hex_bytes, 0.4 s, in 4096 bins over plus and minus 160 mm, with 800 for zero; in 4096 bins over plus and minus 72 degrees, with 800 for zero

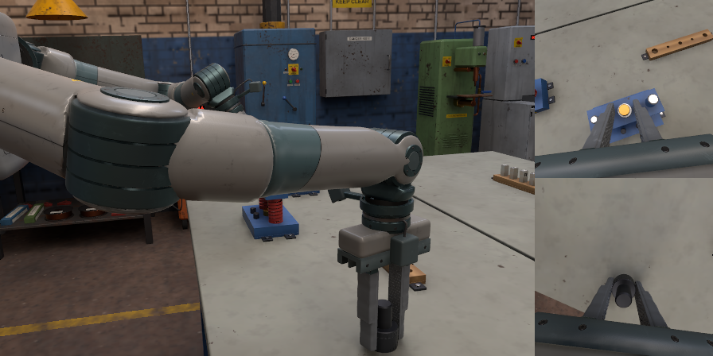R 153 381 595, 0 100 0, 86 0 52, 42. L -3 261 1122, 51 86 0, 2 -1 -100, 37. Base. Camera 398, -1 24 97, 100 3 0

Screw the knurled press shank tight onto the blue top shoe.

81880E74F8038037D5C098537F77678097FF7F6B4B800800800
